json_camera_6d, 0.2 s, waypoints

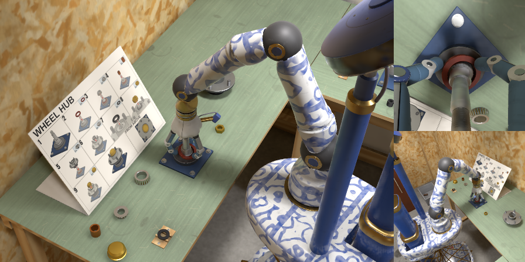R -30 55 1755, 0 69 72, -29 69 -66, 52, tips 0 -34 146, 29 16 144, -31 18 147. Base. Camera 2203, 0 -69 -73
{"arm": {"position": [-0.030, 0.055, 1.755], "rotation": [0.958, 0.209, -0.198, -0.288, 0.692, -0.662], "gripper": 0.052, "thumb": [0.000, -0.034, 0.146], "index": [0.029, 0.016, 0.144], "middle": [-0.031, 0.018, 0.147]}, "base": [0.000, 0.000, 0.000]}

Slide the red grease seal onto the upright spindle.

{"arm": {"position": [-0.031, 0.056, 1.756], "rotation": [0.958, 0.212, -0.195, -0.288, 0.693, -0.661], "gripper": 0.061, "thumb": [0.000, -0.037, 0.146], "index": [0.034, 0.019, 0.145], "middle": [-0.034, 0.020, 0.147]}, "base": [0.000, 0.000, 0.000]}
